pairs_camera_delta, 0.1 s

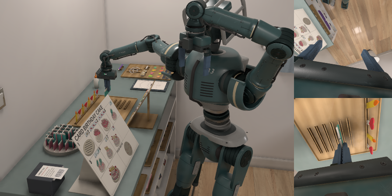R -239 -55 2272, 1 91 42, -97 -9 21, 2. L 166 -108 1337, 1 91 42, 62 32 -72, 110. Base. Camera 1001, -1 -91 -42

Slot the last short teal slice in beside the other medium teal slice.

R: position x=-4 y=-29 z=-26 rotation rx=+0.0 ry=+3.2 rz=+1.5 grip=-2 | L: position x=+0 y=+1 z=+0 | base forward=+0 left=+0 turn_left=+0.0
